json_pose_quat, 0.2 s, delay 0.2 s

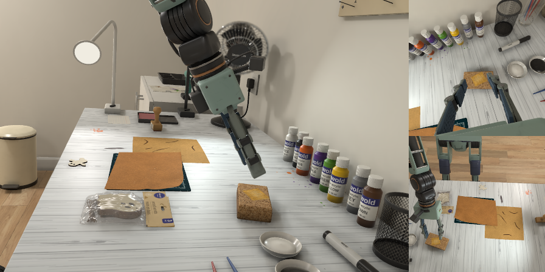R 685 -55 103, 51 -2 -86, -5 -100 -1, 58. Camera 442 -683 322, 22 94 -26, 97 -20 10
{"arm": {"position": [0.685, -0.055, 0.103], "rotation": [0.004, 0.964, -0.024, 0.263], "gripper": 0.058}}

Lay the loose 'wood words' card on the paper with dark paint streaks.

{"arm": {"position": [0.653, -0.044, 0.124], "rotation": [0.038, 0.961, -0.168, 0.218]}}
